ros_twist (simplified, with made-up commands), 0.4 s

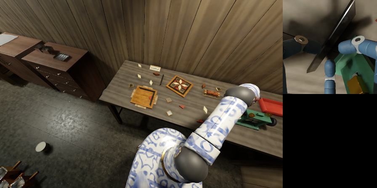R 545 -393 826, 1 -16 -99, 3 -99 16, 29, tips 0 -22 132, 19 11 132, -19 11 132. Base. Camera 7 175 1583, 52 19 -83, 34 -94 0

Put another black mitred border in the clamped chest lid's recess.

twist: {linear: {x: -0.017, y: -0.013, z: -0.043}, angular: {x: -0.02, y: 0.00, z: 0.00}}
gripper: {position: 0.029}
thumb: {thumb_x: 0.000, thumb_y: 0.000, thumb_z: 0.000}
index: {index_x: 0.000, index_y: 0.000, index_z: 0.000}
middle: {middle_x: 0.000, middle_y: 0.000, middle_z: 0.000}
cmd_vel: {linear: {x: 0.000, y: 0.000}, angular: {z: 0.000}}
